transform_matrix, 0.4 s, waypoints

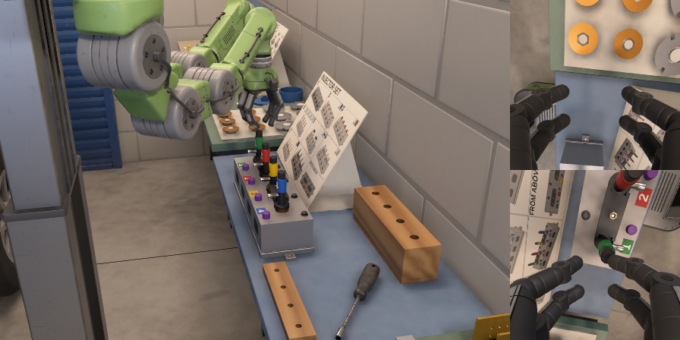R 397 289 201, 0 0 -100, -97 -26 0, 26, tips 19 -20 146, 18 22 147, -18 22 146, -18 -21 147. L 390 568 198, 0 0 -100, 100 9 0, 55, tips 18 36 147, 18 -36 146, -18 -36 147, -18 37 146. Base. Camera 131 -1096 682, 16 90 -41, 98 -18 -2
right matrix: 0.261 -0.965 0.001 0.397 -0.965 -0.261 0.003 0.289 -0.002 -0.002 -1.000 0.201; gripper: 0.026; thumb: 0.019 -0.020 0.146; index: 0.018 0.022 0.147; middle: -0.018 0.022 0.146; ring: -0.018 -0.021 0.147
left matrix: -0.086 0.996 0.002 0.390 0.996 0.086 -0.004 0.568 -0.004 0.002 -1.000 0.198; gripper: 0.055; thumb: 0.018 0.036 0.147; index: 0.018 -0.036 0.146; middle: -0.018 -0.036 0.147; ring: -0.018 0.037 0.146
base: 0.000 0.000 0.000

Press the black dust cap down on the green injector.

right matrix: 0.262 -0.965 0.001 0.381 -0.965 -0.262 0.002 0.285 -0.002 -0.001 -1.000 0.189; gripper: 0.022; thumb: 0.018 -0.020 0.147; index: 0.018 0.021 0.147; middle: -0.018 0.020 0.147; ring: -0.018 -0.020 0.147
left matrix: -0.086 0.996 0.003 0.389 0.996 0.086 -0.003 0.567 -0.003 0.003 -1.000 0.199; thumb: 0.018 0.036 0.146; ring: -0.018 0.036 0.147
